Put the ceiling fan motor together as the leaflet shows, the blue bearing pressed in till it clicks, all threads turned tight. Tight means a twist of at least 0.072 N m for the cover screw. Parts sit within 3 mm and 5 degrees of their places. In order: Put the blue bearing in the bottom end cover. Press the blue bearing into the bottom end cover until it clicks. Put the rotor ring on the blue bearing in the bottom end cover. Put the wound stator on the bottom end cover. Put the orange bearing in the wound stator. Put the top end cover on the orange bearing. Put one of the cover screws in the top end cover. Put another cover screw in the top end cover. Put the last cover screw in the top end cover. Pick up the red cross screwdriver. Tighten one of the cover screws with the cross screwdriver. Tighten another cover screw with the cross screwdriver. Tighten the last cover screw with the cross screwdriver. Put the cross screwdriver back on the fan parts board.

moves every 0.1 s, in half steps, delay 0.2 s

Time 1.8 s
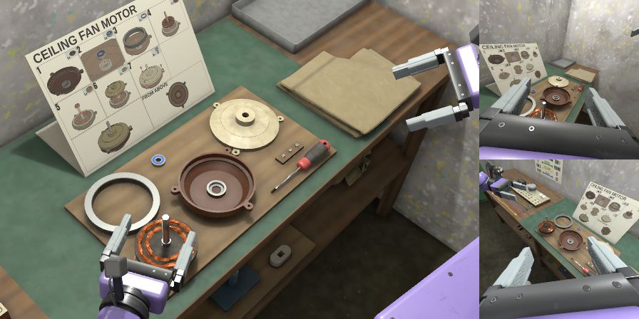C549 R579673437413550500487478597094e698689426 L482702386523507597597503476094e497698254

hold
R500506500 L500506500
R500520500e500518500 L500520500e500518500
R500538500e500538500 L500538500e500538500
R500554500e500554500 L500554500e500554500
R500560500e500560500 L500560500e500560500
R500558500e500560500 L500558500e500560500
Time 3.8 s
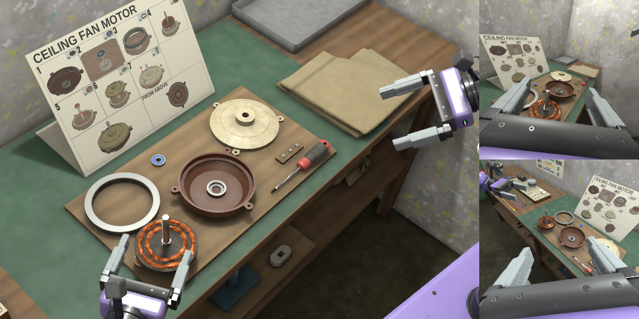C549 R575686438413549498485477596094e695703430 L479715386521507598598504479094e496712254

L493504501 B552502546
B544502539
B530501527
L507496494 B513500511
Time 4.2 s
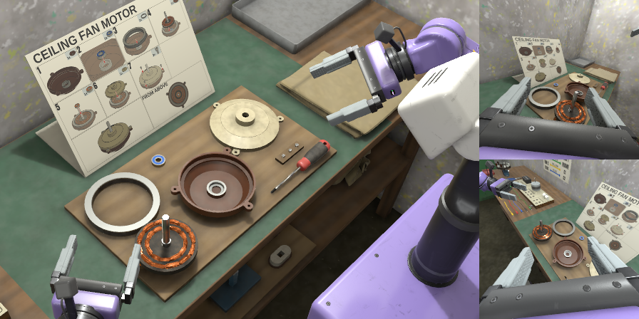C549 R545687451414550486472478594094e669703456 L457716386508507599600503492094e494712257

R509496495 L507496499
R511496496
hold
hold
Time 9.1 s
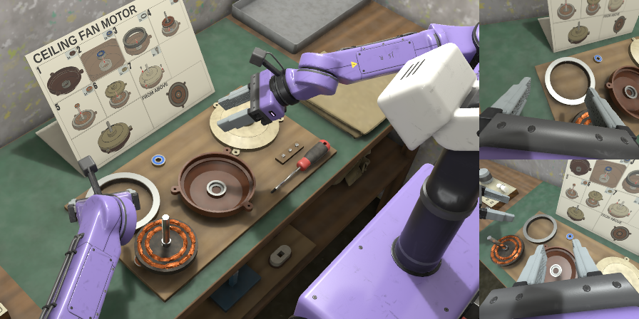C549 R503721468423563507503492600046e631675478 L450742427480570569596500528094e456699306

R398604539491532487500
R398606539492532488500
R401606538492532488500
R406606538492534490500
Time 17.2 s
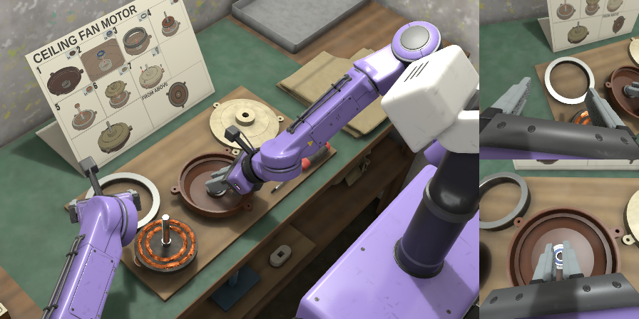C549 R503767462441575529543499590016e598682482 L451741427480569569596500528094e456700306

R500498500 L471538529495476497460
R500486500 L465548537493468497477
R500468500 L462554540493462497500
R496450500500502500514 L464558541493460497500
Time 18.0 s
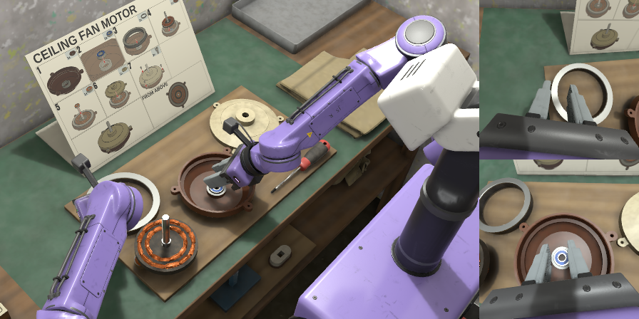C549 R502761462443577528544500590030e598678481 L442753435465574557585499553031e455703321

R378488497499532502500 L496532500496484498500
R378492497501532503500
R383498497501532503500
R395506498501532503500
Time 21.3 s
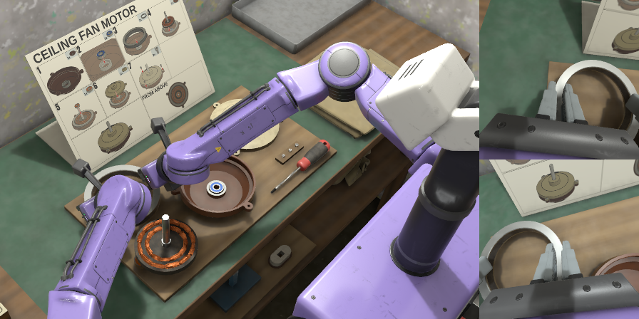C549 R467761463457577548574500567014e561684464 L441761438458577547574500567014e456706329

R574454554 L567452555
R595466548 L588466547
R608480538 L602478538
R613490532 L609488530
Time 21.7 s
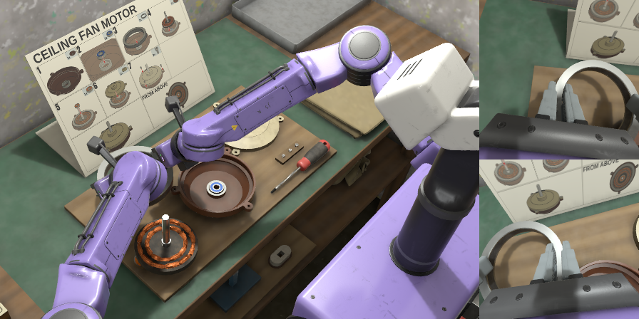C549 R475754471457577547574500567014e570678470 L449754446458577547574500567014e457702337

R615496528 L611494527
R616500525 L611496522
R617504518 L611500518
R613512503 L607508503
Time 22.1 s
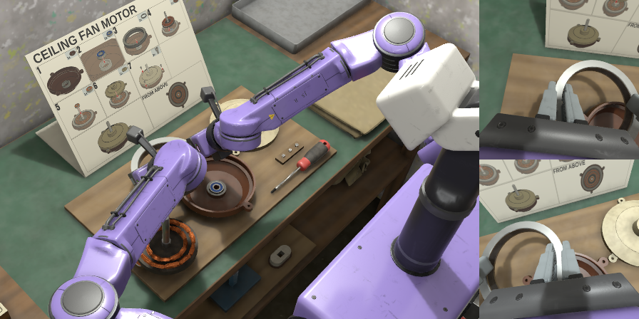C549 R491752476456576548574500567014e586674477 L464752451457577547574500567014e460700346

R603520490 L597518490
R589524479 L582522478e515512525
R570524477 L564522476
R546516481 L540514481
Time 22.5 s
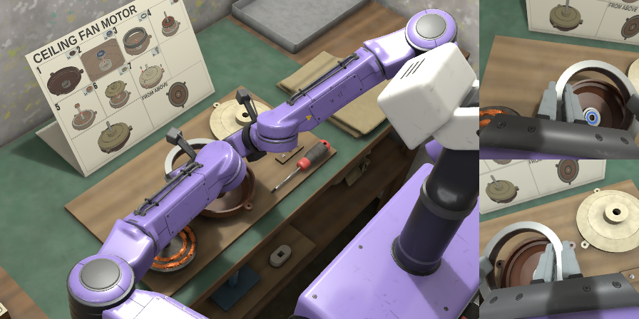C549 R510754477456576547574501567014e602674480 L484754453457577547574500567014e464700355

hold
hold
hold
hold
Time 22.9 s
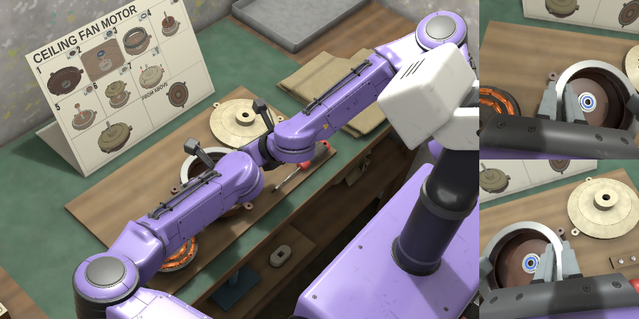C549 R517757475456576548574500567014e608676481 L491757450457577547574500567014e466702357

hold
R504500502 L498498499
R504504502 L497502501
R502508501 L496506500
R502510501 L496508500
R502512501 L496510498
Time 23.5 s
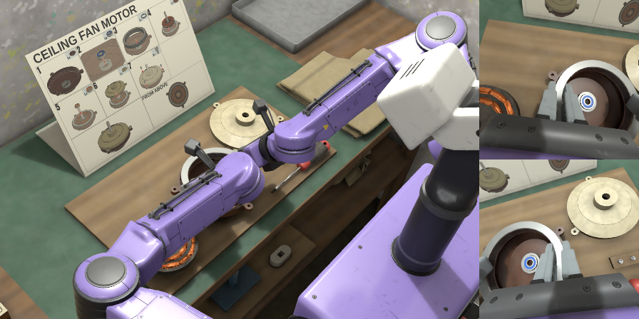C549 R517758475457577548574500567014e608676481 L491758451457577547574500567014e466702357

R503512499 L496510498
R502512501 L496510498
R502512501 L496510498
R503508499 L496506498
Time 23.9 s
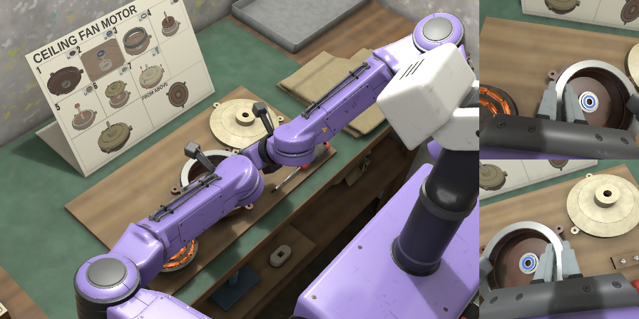C549 R517760475457577547574500567014e607677481 L491760451458577548574500567014e466703357

R503506499 L496502498
R503502499
hold
hold
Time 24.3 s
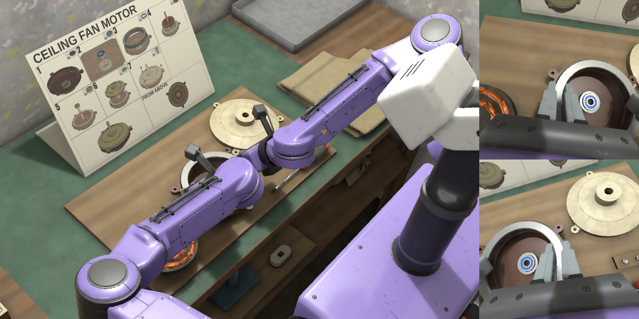C549 R517761475456576548574501567014e606678482 L491761451457577548574500567014e466704357

R500500500500500500500 L500500500500500500500
hold
hold
hold
R500500500500500500512 L500500500500500500512
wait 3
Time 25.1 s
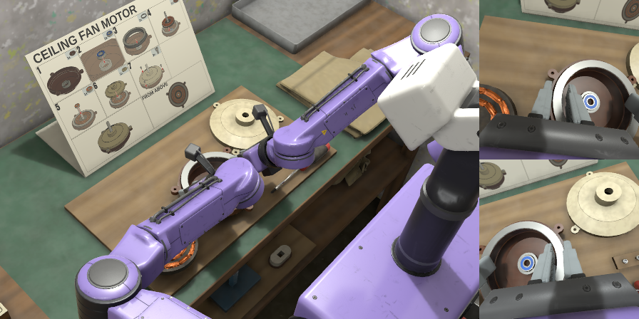C549 R517761475456576548574501567026e606678482 L491761451457577548575500567026e466704357

R500492500 L498492499
R501474503501498498500 L497472497
R502458514500492500538 L495446491502504501508
R503454537502480501500 L492424479502516501500
R503462561503468503500 L489412466503530499500
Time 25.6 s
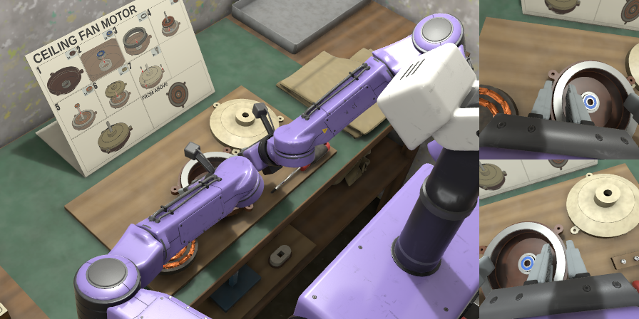C549 R518760475456576548574500567027e607677482 L491759450457577548575500567027e466703357

R504472579504460506500 L487406457504540500500
R504478588504456506500 L485408451504546500500
R503482589504454506500 L484414444505548503500
R505482590504454506500 L481426436504548502500
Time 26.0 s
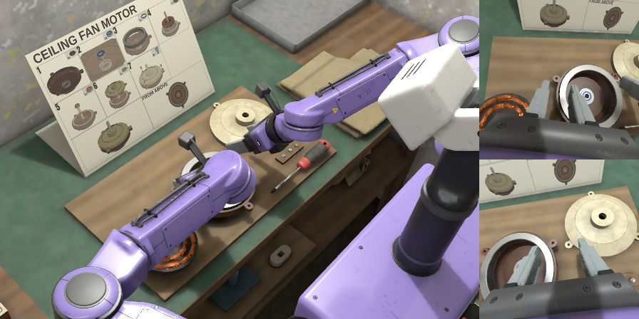C549 R518754485448575540561501579064e619677481 L489745445465576555584499554034e461697348

R506482588503454508500 L479444426504548502500
R507482587505456509500 L474464418504548500500
R505480586505456509500 L472482408504548500500
R504482579505460509500 L470496403504548500500
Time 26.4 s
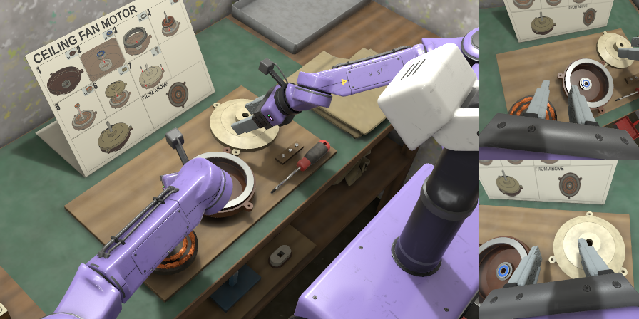C549 R519751499437573526539501592064e631681479 L486734435480574564595499530034e456694329

R503482565503466508500 L470506398504548500500
R502486547504476506500 L472512403504548500500
R501492527 L477518417504546500500
R501496512501492503500 L483524442504542500500
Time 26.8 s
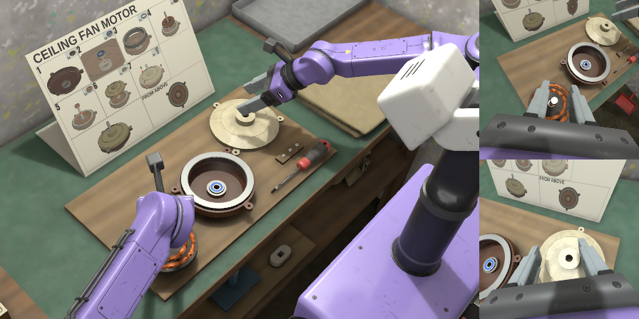C549 R519749511429569513519500598064e633682479 L481733419498572569600499504034e456695304

L493530477504536500500
L500530504503528499500
L503522512
L505512509
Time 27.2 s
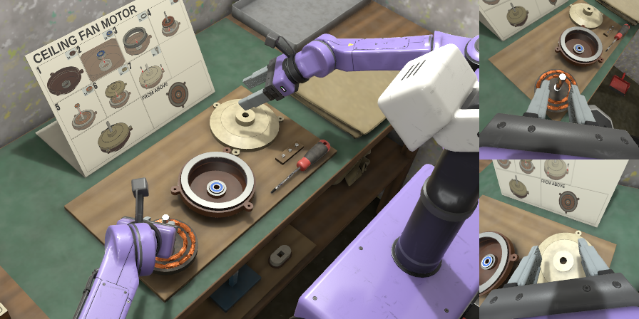C549 R519748513428568510514500599064e633684479 L479737410514571569598500481034e461697289

hold
hold
hold
L502508510
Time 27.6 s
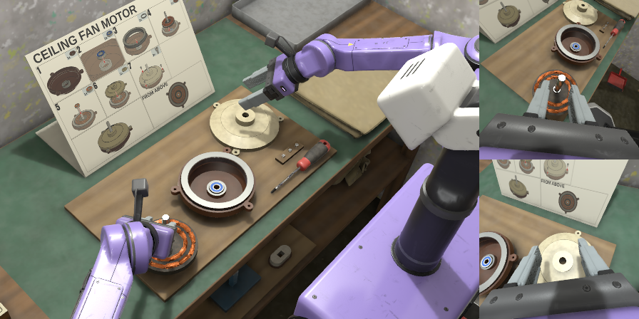C549 R519748514428568510514500599064e633684479 L479739412517571569597499476034e461698291

L504516520
L508524526499502502500
L509526528e489520533
L509526528e490520531
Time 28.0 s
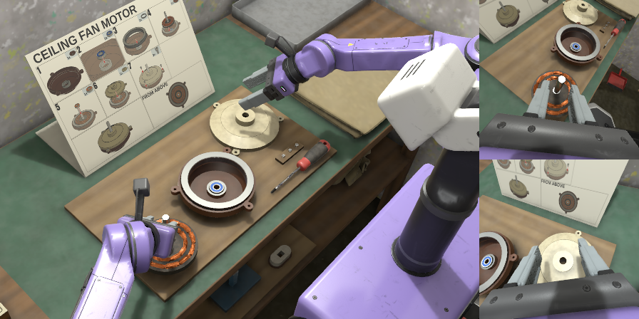C549 R519748514428568510514500599064e633684479 L480740414518571569597499476034e460698292

L510524527502500501500e492516527
L507518519
hold
L501502503
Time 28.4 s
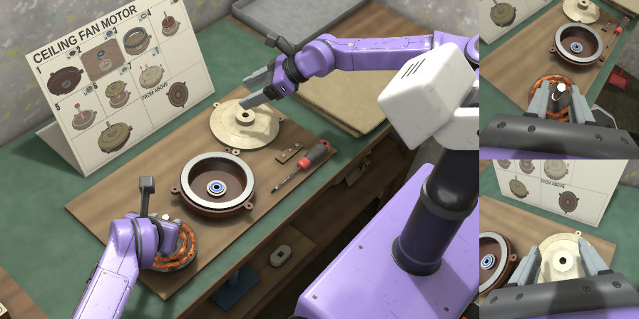C549 R519748514428568510514500599064e633684479 L481745418518571568597500475034e458701297

L500500500500500500466
hold
hold
hold
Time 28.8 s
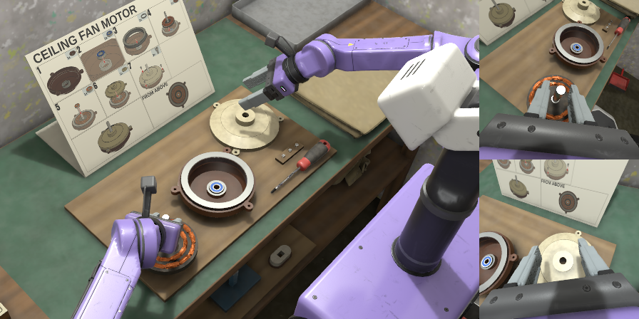C549 R519748514428568510514500599064e633684479 L482745419517571569597500475018e458701298

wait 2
L500498500
L500484500
L501468503
L505454509
R501498498 L512448521
L527458541
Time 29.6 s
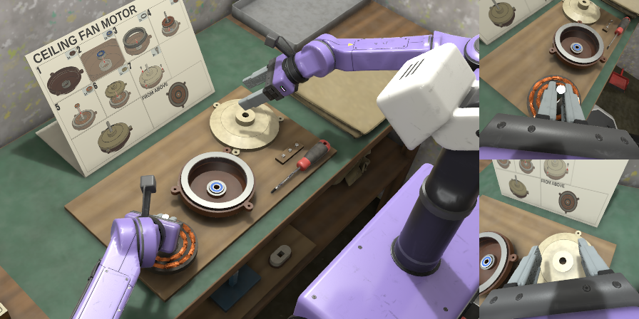C549 R519748514428568510514500599064e633684479 L481745419517571568597500475014e458701299

L538464561
L548470583
L555474596
L559478602e497498622
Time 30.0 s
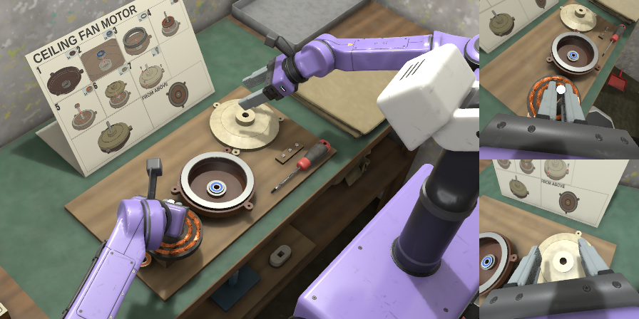C549 R519748514428568510514500599064e633684479 L485738424517571568597500475014e456699305

L563478603e505498623
L561476603e513500620
L561476603
L559482602
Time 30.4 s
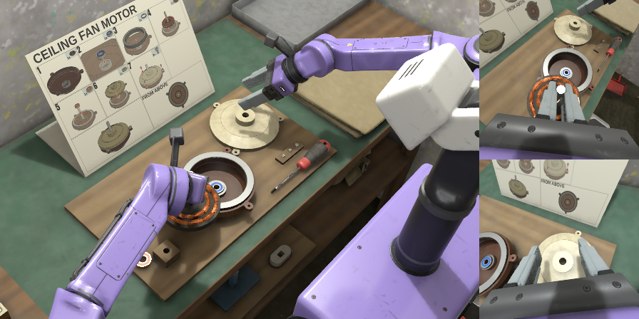C549 R519748514428568510514500599064e633684479 L493736441517571568597500475014e455698324

L557492597
L543514570502500501500
L525534538
L508532510
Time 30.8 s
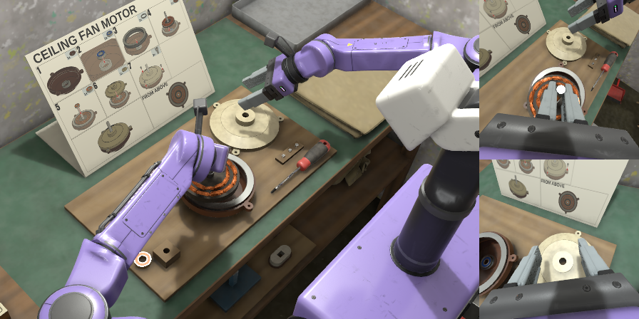C549 R519748514428568510514500599064e633684479 L503734458518571568597500475014e459698343

L501518498
hold
hold
hold
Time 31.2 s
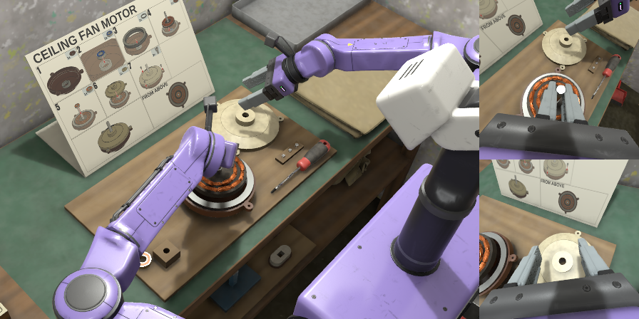C549 R519748514428568510514500599064e633684479 L506740463517571568597500475014e461700349

hold
hold
L498492495
hold
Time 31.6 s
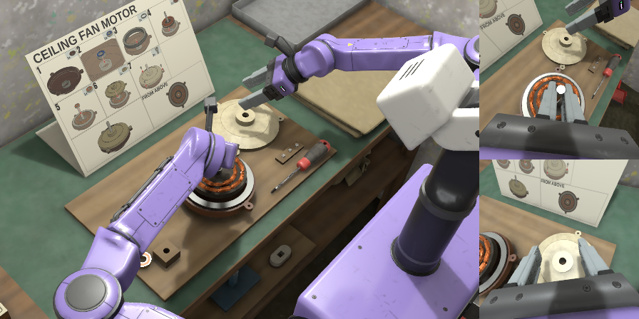C549 R519748514428568510514500599064e633684479 L506740463517571568597500475014e462700349

L500490496
hold
L502492496
hold
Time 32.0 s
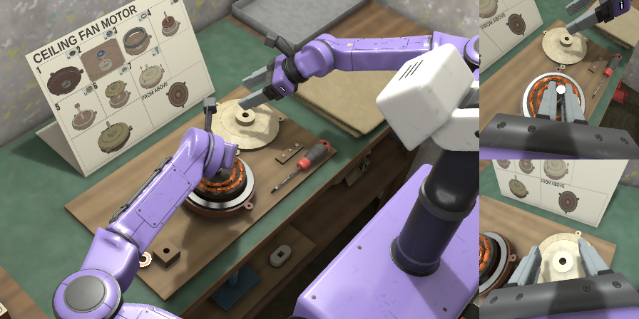C549 R519748514428568510514500599064e633684479 L506740463517571568597500475014e461700349

hold
L502496496503500499500
L502498496
L502502496504500500500
L503504497504500500500
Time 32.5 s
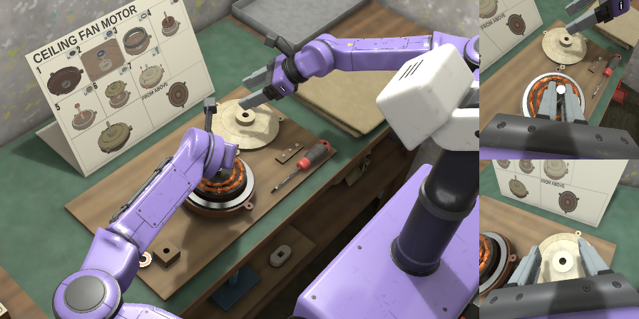C549 R519748514428568510514500599064e633684479 L506740463517571568597500475014e461700349

L503506497
L503508495
L502508496
L500508496
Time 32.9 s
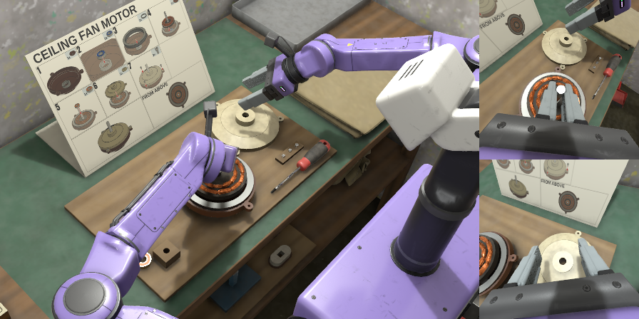C549 R519748514428568510514500599064e633684479 L506742463517570570597500475014e461701348

L502508496
L502508496
L502508496
L502508496
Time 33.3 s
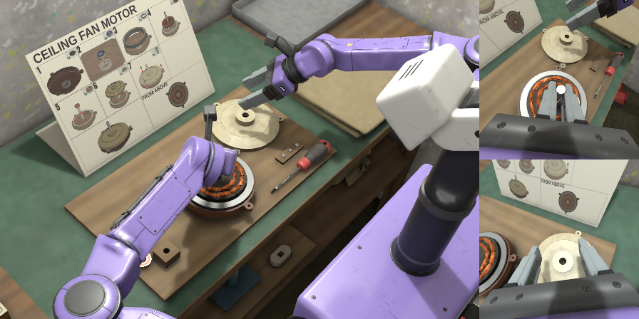C549 R519748514428568510514500599064e633684479 L506744463517570570597500475014e461703348

L501510498
L500510500
L501504498
hold
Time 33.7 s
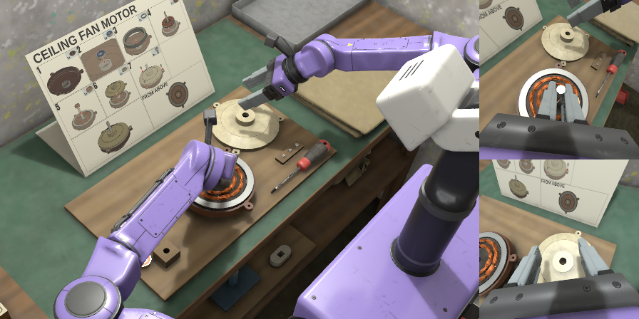C549 R519748514428568510514500599064e633684479 L506747463517570569597500475014e461704348

hold
hold
L500496500
hold
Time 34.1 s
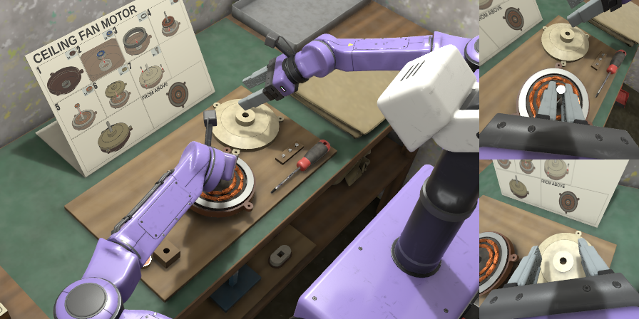C549 R519748514428568510514500599064e633684479 L506747462517569570597501475014e461704348

hold
hold
hold
hold
L501494498
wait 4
